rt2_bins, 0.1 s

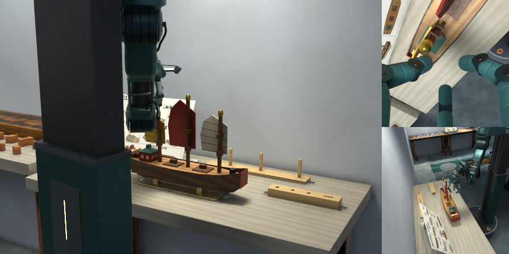R 392 275 1044, 8 4 -100, -96 -27 -9, 38, tips 0 -26 153, 24 14 153, -25 14 152. Base. Camera -812 -935 1377, 74 63 -24, 65 -76 0

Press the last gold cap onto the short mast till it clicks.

0 139 132 127 125 133 123 226 128 131 128 126 127 128 130 127 128 128 128 128
